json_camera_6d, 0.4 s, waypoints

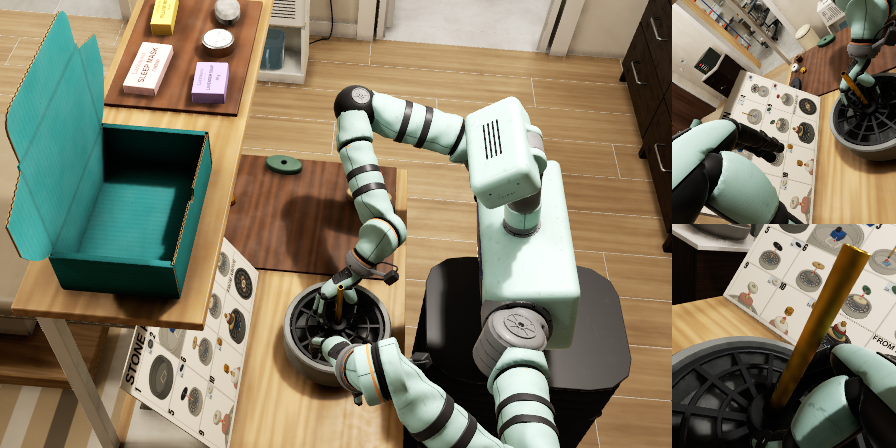R 1 193 1482, 3 90 44, -99 10 -14, 29, tips 13 16 104, 20 59 105, 6 58 105. L 4 232 1143, -5 63 78, 59 65 -49, 81, tips 13 10 103, 18 -89 104, 3 -90 105. Base. Camera 1345, 4 -63 -78
{"right": {"position": [0.001, 0.193, 1.482], "rotation": [0.166, 0.431, -0.887, -0.986, 0.099, -0.136], "gripper": 0.029, "thumb": [0.013, 0.016, 0.104], "index": [0.020, 0.059, 0.105], "middle": [0.006, 0.058, 0.105]}, "left": {"position": [0.004, 0.232, 1.143], "rotation": [0.807, -0.435, 0.401, 0.589, 0.645, -0.486], "gripper": 0.081, "thumb": [0.013, 0.010, 0.103], "index": [0.018, -0.089, 0.104], "middle": [0.003, -0.090, 0.105]}, "base": [0.000, 0.000, 0.000]}

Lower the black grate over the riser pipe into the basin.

{"right": {"position": [0.002, 0.194, 1.483], "rotation": [0.165, 0.432, -0.887, -0.986, 0.100, -0.135], "gripper": 0.044, "thumb": [0.013, 0.008, 0.104], "index": [0.020, 0.069, 0.105], "middle": [0.006, 0.070, 0.104]}, "left": {"position": [0.004, 0.232, 1.143], "rotation": [0.805, -0.434, 0.406, 0.592, 0.646, -0.483], "gripper": 0.081, "thumb": [0.013, 0.010, 0.103], "index": [0.018, -0.089, 0.104], "middle": [0.003, -0.090, 0.105]}, "base": [0.000, 0.001, -0.001]}
